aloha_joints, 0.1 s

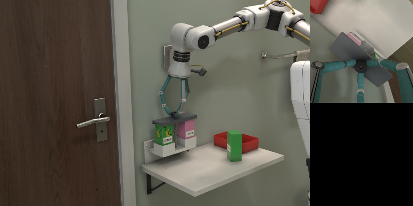R joints 124 6 -103 101 105 -75 -13, 555 145 992, 19 2 -98, -25 97 -3, 25, tips 0 -20 199, 15 10 197, -18 8 200. Torso joints 276. Camera -567 992 1351, 81 -55 -22, -57 -82 -3
[2.163, 0.097, -1.801, 1.760, 1.835, -1.309, -0.230, 0.15, 0.000, -0.020, 0.199, 0.015, 0.010, 0.197, -0.018, 0.008, 0.200, 0.276]

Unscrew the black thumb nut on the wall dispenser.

[2.129, 0.102, -1.766, 1.765, 1.794, -1.352, -0.799, 0.06, 0.000, -0.006, 0.194, 0.003, -0.002, 0.193, 0.006, -0.001, 0.190, 0.275]
